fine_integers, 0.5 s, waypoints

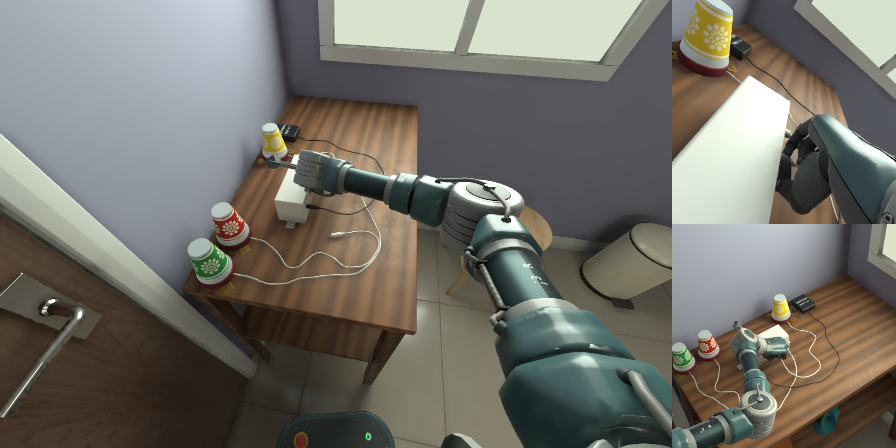R 697 1 31, 15 1 -99, 94 -33 14, 0, tips 16 38 104, 18 57 107, 6 45 63, -10 43 56, -22 42 50. Camera 130 -7 584, 62 -3 -79, -5 -100 0
69739,52,3086,24888,17724,1876,0,1607,3794,10447,1846,5740,10735,639,4532,6282,-1007,4338,5560,-2198,4186,5046

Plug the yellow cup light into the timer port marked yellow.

69810,1450,3286,24917,17692,1888,0,2208,6217,8844,2542,3155,8548,641,4542,6285,-1038,4276,5584,-2139,4146,5083
